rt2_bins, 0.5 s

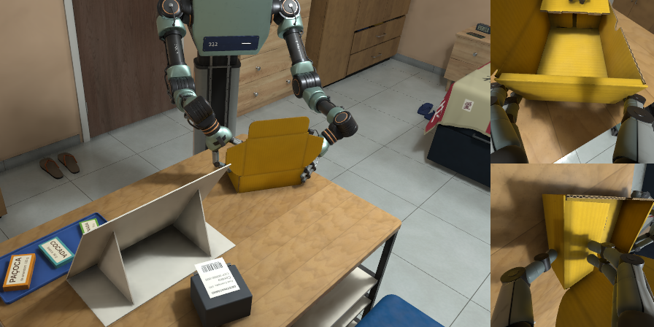R 641 -95 71, 11 54 -83, -14 84 52, 45, tips 0 -32 146, 12 31 147, -12 30 147. L 628 119 31, 7 -79 -61, -100 -7 -2, 126, tips 0 81 141, 12 -90 136, -12 -83 142. Base. Camera 1911 -464 955, -79 25 -56, 26 96 7

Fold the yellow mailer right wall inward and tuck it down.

0 124 128 116 121 127 127 163 128 128 128 128 128 128 128 126 128 128 128 128 128 128 128 0 128 128 128 128 128 128 128 128 128 128 128 128
